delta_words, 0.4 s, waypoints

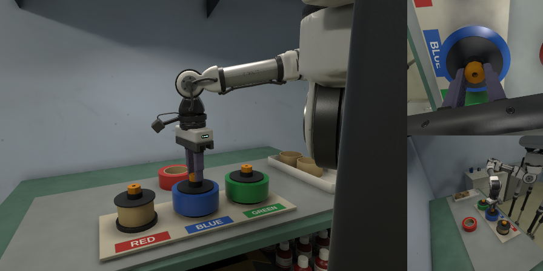R -29 227 610, 0 100 0, -51 0 86, 27. Base. Camera 1140, -1 21 98, 100 4 0

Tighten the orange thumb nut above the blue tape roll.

R near 1 cw 10 open 15 B500500500
